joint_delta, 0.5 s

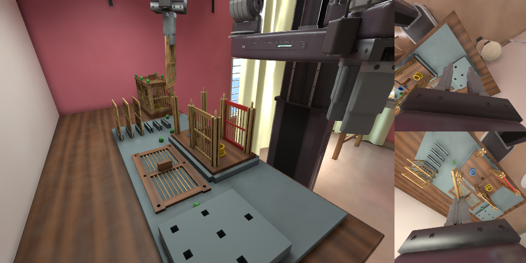R joints -8 9 17 112 -1 37 -43, 408 -146 1154, 7 -1 -100, -78 62 -6, 3. L joints 26 27 16 115 0 21 -71, 366 340 1045, 0 0 -100, 71 71 0, 34. Torso joints 851. Base. Camera 650 434 1137, -45 -79 -43, -86 51 -3

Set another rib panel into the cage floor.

R330493498495488516886497 L500500500500501500499500 B500500500
